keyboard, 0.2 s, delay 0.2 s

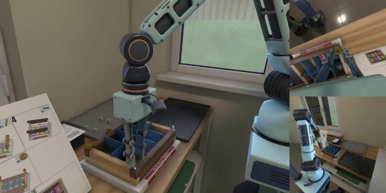R -18 336 455, 0 100 0, -58 0 -81, 27. Base. Camera 1237, 1 35 94, 100 -2 0

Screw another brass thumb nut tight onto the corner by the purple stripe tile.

> f5 j1 x6
